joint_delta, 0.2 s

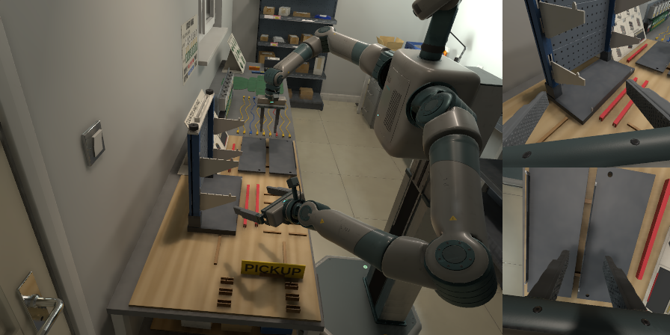R joints 100 66 -124 113 -96 66 -45, 503 -423 166, 0 0 -100, 100 2 0, 56. L joints 34 72 -67 125 27 -9 -138, 542 217 217, 61 -69 -39, -70 -70 13, 128. Torso joints 777. Base. Camera 550 1064 861, 1 -85 -53, -100 -6 7

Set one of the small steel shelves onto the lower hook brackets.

R480492496490489482503488 L501500499500501500500500 B500500500
